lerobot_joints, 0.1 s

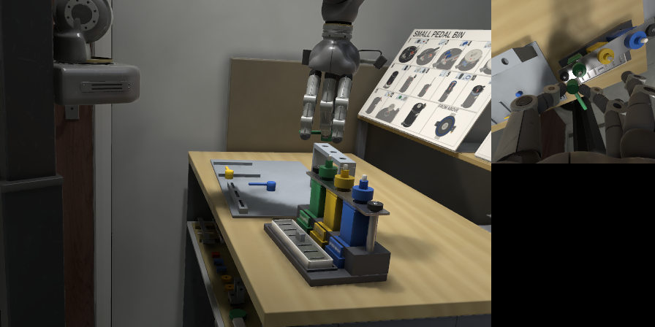R joints 29 35 -32 100 4 60 61, 385 -449 1059, -3 -2 -100, -83 -55 3, 20, tips 0 -24 175, 30 94 176, 0 20 178, -30 95 176. Torso joints 866. Base. Camera -450 -1146 1234, 64 73 -24, 76 -65 6
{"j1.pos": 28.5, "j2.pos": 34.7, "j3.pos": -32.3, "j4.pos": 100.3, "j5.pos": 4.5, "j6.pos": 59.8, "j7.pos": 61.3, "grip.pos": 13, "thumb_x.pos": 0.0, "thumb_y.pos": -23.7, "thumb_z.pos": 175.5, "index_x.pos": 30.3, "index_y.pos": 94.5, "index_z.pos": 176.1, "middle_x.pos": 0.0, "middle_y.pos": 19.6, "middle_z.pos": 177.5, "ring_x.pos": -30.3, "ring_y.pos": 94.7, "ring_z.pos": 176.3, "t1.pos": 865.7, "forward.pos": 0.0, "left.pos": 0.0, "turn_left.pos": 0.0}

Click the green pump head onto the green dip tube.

{"j1.pos": 31.4, "j2.pos": 36.7, "j3.pos": -31.4, "j4.pos": 98.4, "j5.pos": 5.2, "j6.pos": 59.6, "j7.pos": 58.3, "grip.pos": 3, "thumb_x.pos": 0.0, "thumb_y.pos": -14.6, "thumb_z.pos": 172.0, "index_x.pos": 30.3, "index_y.pos": 94.4, "index_z.pos": 176.1, "middle_x.pos": 0.0, "middle_y.pos": 3.9, "middle_z.pos": 171.4, "ring_x.pos": -30.3, "ring_y.pos": 94.3, "ring_z.pos": 176.4, "t1.pos": 865.6, "forward.pos": -0.1, "left.pos": 0.0, "turn_left.pos": 0.0}
